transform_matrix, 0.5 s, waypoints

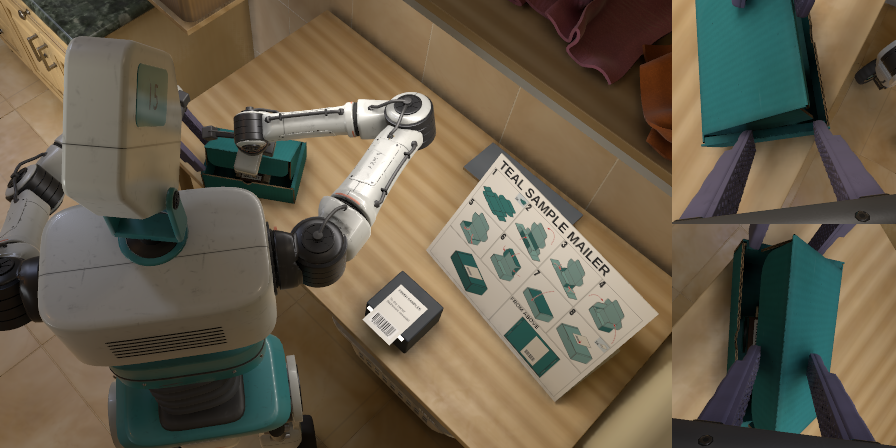R 462 -160 116, 40 -1 -91, 85 -36 38, 49. L 516 -40 75, -14 -41 -90, -94 34 0, 62. Base. Camera -463 -167 1430, 48 -10 -87, -16 -99 2
right matrix: 0.332 0.852 0.404 0.462 0.933 -0.361 -0.006 -0.160 0.140 0.379 -0.915 0.116; gripper: 0.049
left matrix: -0.303 -0.942 -0.144 0.516 -0.849 0.336 -0.407 -0.040 0.432 -0.001 -0.902 0.075; gripper: 0.062
base: 0.000 0.000 0.000

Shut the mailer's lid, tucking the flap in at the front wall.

right matrix: 0.339 0.876 0.343 0.456 0.933 -0.361 0.000 -0.158 0.124 0.319 -0.939 0.087; gripper: 0.048
left matrix: -0.303 -0.942 -0.143 0.516 -0.854 0.336 -0.398 -0.040 0.423 0.002 -0.906 0.068
